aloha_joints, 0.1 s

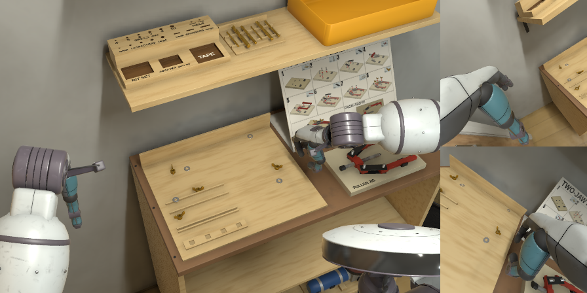R joints 145 57 -101 126 66 -74 71, 691 -177 80, -1 -1 -100, 100 3 -1, 16, tips 24 32 134, 26 84 135, 9 54 92. L joints 144 80 -69 106 87 -93 26, 643 495 317, 0 0 -100, -100 0 0, 119, tips 22 14 152, 30 -130 154, 6 -130 154. Torso joints 282. Base. Camera -136 444 1195, 64 -26 -72, -40 -92 -2
[2.507, 1.388, -1.208, 1.850, 1.521, -1.618, 0.451, 1.00, 0.022, 0.014, 0.152, 0.030, -0.130, 0.154, 0.006, -0.130, 0.154, 2.524, 0.995, -1.771, 2.194, 1.150, -1.295, 1.246, 0.14, 0.024, 0.032, 0.134, 0.026, 0.084, 0.135, 0.009, 0.054, 0.092, 0.282, 0.000, 0.000, 0.000]

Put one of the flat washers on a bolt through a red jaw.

[2.507, 1.388, -1.208, 1.851, 1.522, -1.617, 0.452, 1.00, 0.022, 0.014, 0.152, 0.030, -0.130, 0.154, 0.006, -0.130, 0.154, 2.510, 0.919, -1.774, 2.148, 1.157, -1.222, 1.198, 0.14, 0.024, 0.032, 0.134, 0.026, 0.084, 0.135, 0.009, 0.055, 0.092, 0.282, 0.000, 0.000, 0.000]
